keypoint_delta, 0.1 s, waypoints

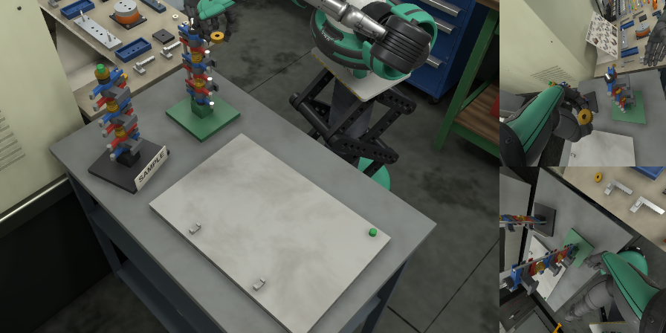R -140 833 1261, 51 17 -84, -42 90 -8, 96, tips 15 -12 123, 21 106 124, 4 106 125, -13 107 122, -28 104 102. L -84 704 976, 1 100 0, 98 -1 -20, 26, tips 16 -25 125, 24 -66 125, 6 -67 125, -10 -42 56, -22 -41 51. Base. Camera 1079, -1 77 63, 100 1 0

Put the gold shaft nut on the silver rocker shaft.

R500500500500499501500499500t500500500r500500500l500500500 L484495523485500502513499499t501486496i499508498m500507498r500500500l500500500 B500500499
